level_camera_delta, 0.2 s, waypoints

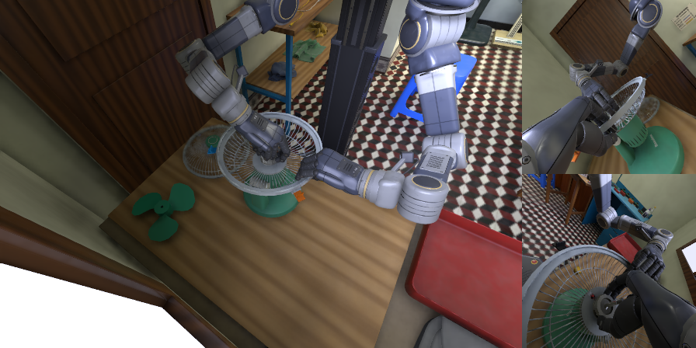R -17 486 403, -1 100 0, 94 1 -33, 36, tips 15 21 124, 23 72 125, 6 72 125, -10 40 60, -21 40 54. L 78 485 338, -54 78 31, 62 62 -48, 0, tips 15 -37 124, 21 -49 124, 5 -50 124, -13 -52 122, -28 -64 109. Base. Camera 686, -6 82 57, 100 8 0

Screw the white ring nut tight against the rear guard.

R500500500500549500485t502522495i499491498m500491498r500500499l500500499 L500500500500500500500t501470485i499518491m500501499r500502500l500503499 B500500500
